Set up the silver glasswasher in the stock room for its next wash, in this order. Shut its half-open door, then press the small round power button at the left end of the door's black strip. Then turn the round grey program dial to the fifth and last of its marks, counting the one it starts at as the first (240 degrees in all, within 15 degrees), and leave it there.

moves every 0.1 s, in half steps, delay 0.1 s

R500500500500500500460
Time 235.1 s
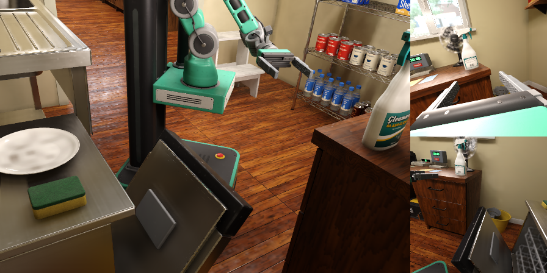C530 R575583502530507405405498470110e508516585

R497510494504502497460
R489524483509506496460
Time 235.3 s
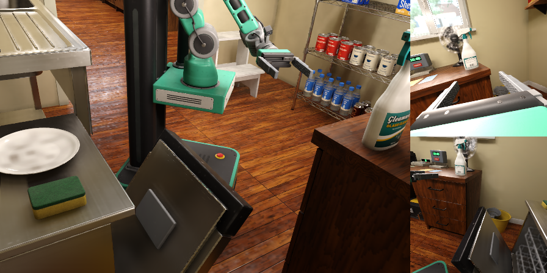C530 R575584502529508405404499471110e508516585

R481544467517514493500
R472564455525518491460
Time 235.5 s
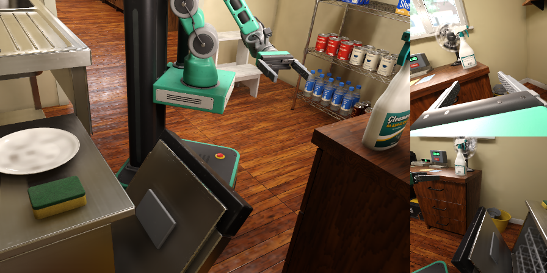C530 R573588498525512404403503475096e510516584

R469576449529522488460
R464578449530522487460
